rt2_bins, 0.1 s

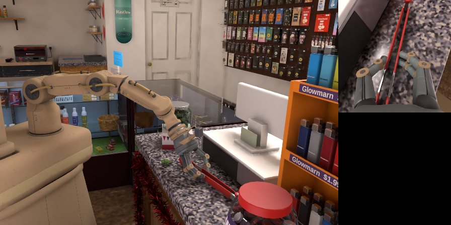R 97 -574 22, -17 -66 -73, -95 31 -6, 20, tips 0 -21 122, 10 16 123, -10 12 122. Camera -626 -807 423, 87 41 -28, 43 -90 1

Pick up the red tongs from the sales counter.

0 123 127 128 128 128 137 244 128 128 128 128 127 128 128 128 128
